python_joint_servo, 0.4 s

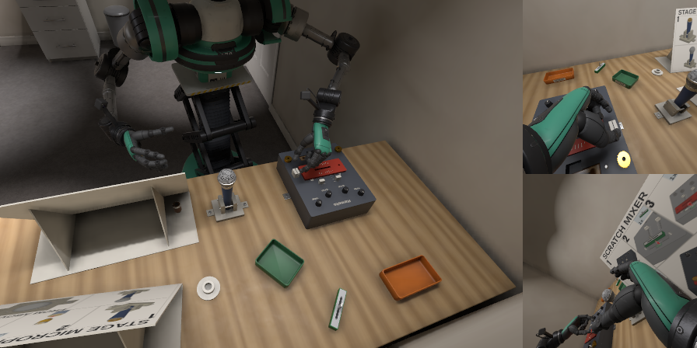R joints -37 26 32 128 142 -32 -3, 393 -299 213, 45 88 16, 89 -46 0, 96, tips 15 -12 123, 21 106 124, 4 106 125, -13 107 122, -28 104 102. L joints 73 52 -74 106 65 -42 58, 553 58 130, -7 -54 -84, -99 15 -1, 22, tips 15 -21 124, 15 -73 125, 6 -43 74, -10 -40 66, -22 -39 60. Torso joints 218. Base. Camera 983 -368 744, -54 36 -76, 48 88 8
right.servo_j([-0.645, 0.457, 0.564, 2.227, 2.470, -0.560, -0.059])
right.gripper.move(0.096)
right.move_thumb(0.015, -0.012, 0.123)
right.move_index(0.021, 0.106, 0.124)
right.move_middle(0.004, 0.106, 0.125)
right.move_ring(-0.013, 0.107, 0.122)
right.move_little(-0.028, 0.104, 0.102)
left.servo_j([1.271, 0.901, -1.286, 1.846, 1.136, -0.731, 1.014])
left.gripper.move(0.022)
left.move_thumb(0.015, -0.021, 0.124)
left.move_index(0.015, -0.073, 0.125)
left.move_middle(0.006, -0.043, 0.074)
left.move_ring(-0.010, -0.040, 0.066)
left.move_little(-0.022, -0.039, 0.060)
torso.move(0.218)
base.move(0.000, 0.000, 0.000)

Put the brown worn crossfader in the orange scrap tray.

left.servo_j([1.305, 0.952, -1.301, 1.924, 1.064, -0.844, 1.020])
left.gripper.move(0.009)
left.move_thumb(0.016, -0.029, 0.123)
left.move_index(0.016, -0.066, 0.124)
left.move_middle(0.006, -0.043, 0.075)
left.move_ring(-0.010, -0.040, 0.065)
left.move_little(-0.022, -0.039, 0.059)
